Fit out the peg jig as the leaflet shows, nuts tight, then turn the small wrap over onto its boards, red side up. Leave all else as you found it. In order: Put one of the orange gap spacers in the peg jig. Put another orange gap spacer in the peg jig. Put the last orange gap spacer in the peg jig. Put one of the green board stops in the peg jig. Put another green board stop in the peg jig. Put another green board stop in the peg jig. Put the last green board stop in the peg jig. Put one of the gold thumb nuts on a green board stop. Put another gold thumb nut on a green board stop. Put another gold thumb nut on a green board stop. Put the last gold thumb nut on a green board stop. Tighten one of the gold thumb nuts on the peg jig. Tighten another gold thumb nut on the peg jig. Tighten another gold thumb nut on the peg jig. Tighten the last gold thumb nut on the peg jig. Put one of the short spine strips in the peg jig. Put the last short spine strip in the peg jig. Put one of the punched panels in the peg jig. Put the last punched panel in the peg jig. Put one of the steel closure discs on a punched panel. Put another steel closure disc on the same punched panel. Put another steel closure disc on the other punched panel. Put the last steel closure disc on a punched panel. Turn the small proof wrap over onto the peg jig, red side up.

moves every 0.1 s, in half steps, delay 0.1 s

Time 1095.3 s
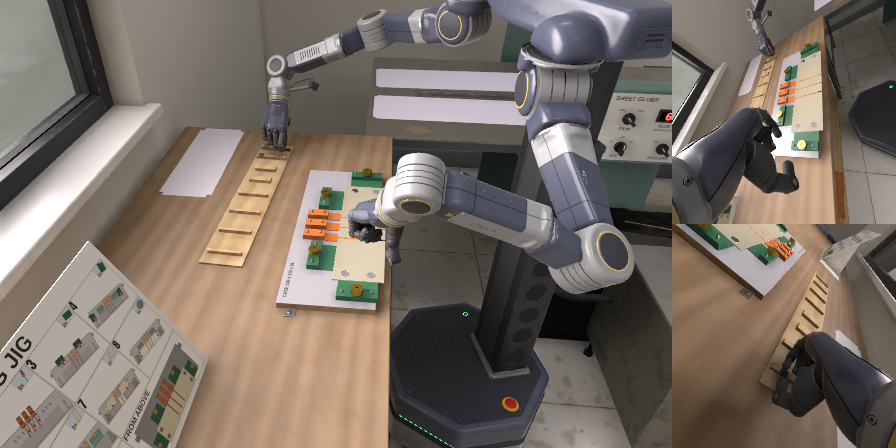C537 R461690592500600500491500400006t517530607i518559609m506543574r490540566l478539559e530609616 L521648423500600500541500409025t516481607i516426608m506456574r490460566l479461559e598629395

Rt501505497i501495497
R502498500m500500497r500500497l501500497
R502492500t500505498i501493498m500500497r500500497l500500498
R502484500m500500497r500500497l500500498
R502480500t500504498i501494499m500500497r500500497l500500498
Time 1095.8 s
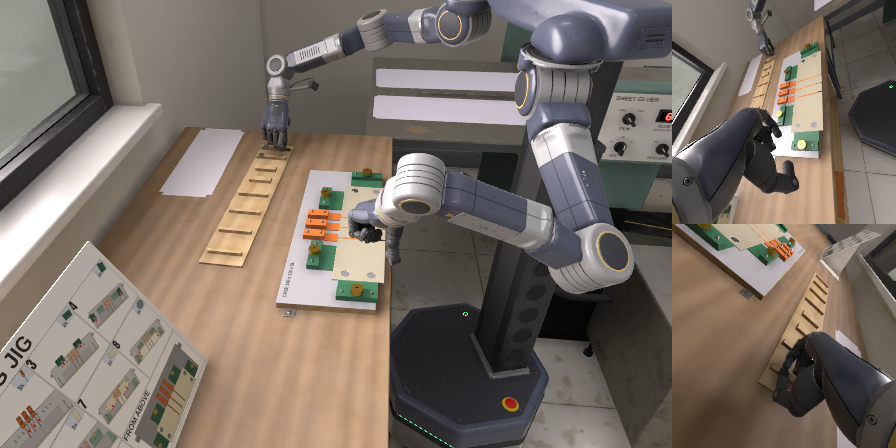C537 R461690592500600500491500400004t518532606i518559607m506544570r490540563l479539556e530609617 L521648423500600500541500409025t516481607i516426608m506456574r490460566l479461559e598629395

R502478500t500503497i501497499m500500497r500500497l500501498
R502474500
R502472498m500501499r500502499e498478506
R502482500e498484504
R502492500
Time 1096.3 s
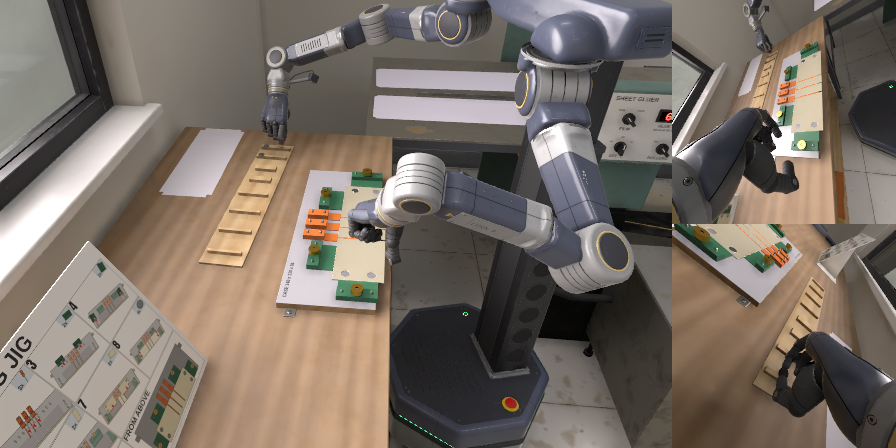C537 R461683592500600500491500400004t518532607i519558608m507544566r490540559l478541554e531605619 L521648423500600500541500409025t516481607i516426608m506456574r490460566l479461559e598629395

hold
hold
R502480500
R504460498500498500500
R515442489500494500500
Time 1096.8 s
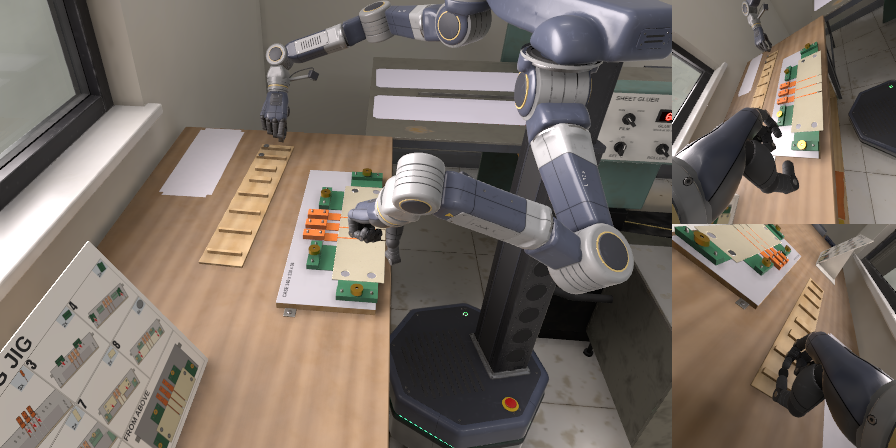C537 R461681592500600500491500400004t518532607i519559608m507544566r490542559l479541554e532604620 L521648423500600500541500409025t516481607i516426608m506456574r490460566l479461559e598629395

R530436476500488500500e516458519
R550456456500478500500e522466520
R567486437500470500500e521484516
R576498430500468500500e515494511
R576498432500466500500e515492509
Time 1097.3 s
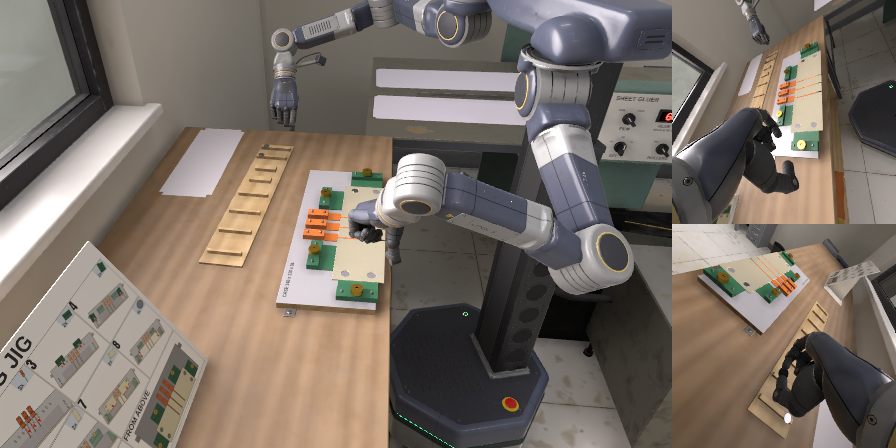C537 R472670583500600500507500400004t518532607i519559608m507544566r490542559l479541554e537595625 L521648423500600500541500409025t516481607i516426608m506456574r490460566l479461559e598629395

R576500432498466500500e508496505
R576498432498466498500e500496500
R576498432500466498500e494492498
R576500430500466500500e490496495
R576500430498466500500e481498488
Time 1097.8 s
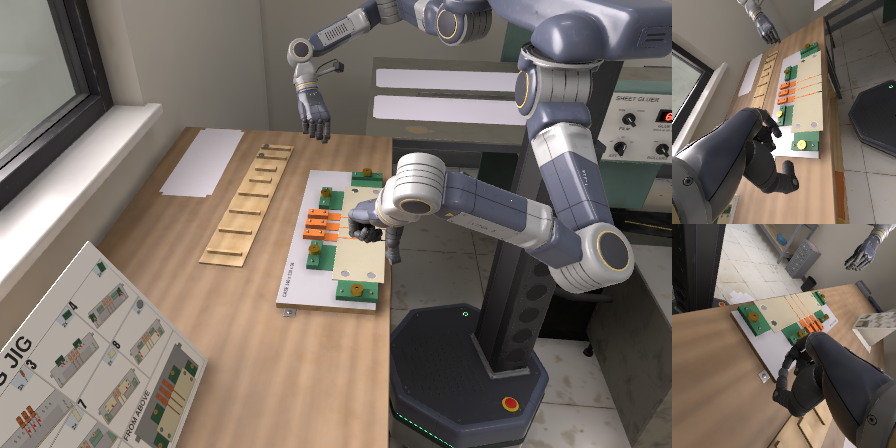C537 R495669562500600501542501409004t518532607i519559608m507544566r490542559l479541554e538593626 L521648423500600500541500409025t516481607i516426608m506456574r490460566l479461559e598629395

R576498430498466500500
R576498432500468500500
R576500432500468498500e464504475
R576502432498466498500e455502466
R574506434498466500500
